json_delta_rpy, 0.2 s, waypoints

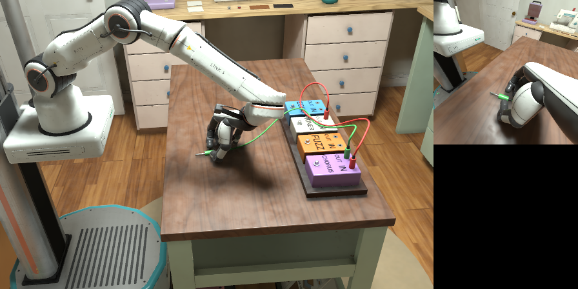R 513 -164 862, -42 -6 -91, -16 99 0, 11, tips 24 43 154, 25 90 157, 9 62 106, -14 57 93, -30 55 85. Camera 492 -1195 1605, 3 82 -57, 100 -6 -3

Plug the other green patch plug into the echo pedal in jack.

{"arm": {"position": {"x": -0.1, "y": 0.2, "z": -5.9}, "rotation": {"roll": 0.0, "pitch": -0.2, "yaw": 0.0}, "grip": 0.09, "thumb": {"thumb_x": 0.1, "thumb_y": -0.2, "thumb_z": 0.2}, "index": {"index_x": 0.4, "index_y": -0.3, "index_z": 0.4}, "middle": {"middle_x": -0.1, "middle_y": 0.4, "middle_z": -0.5}, "ring": {"ring_x": -0.1, "ring_y": 0.0, "ring_z": 0.1}, "little": {"little_x": 0.4, "little_y": 0.0, "little_z": 0.0}}}
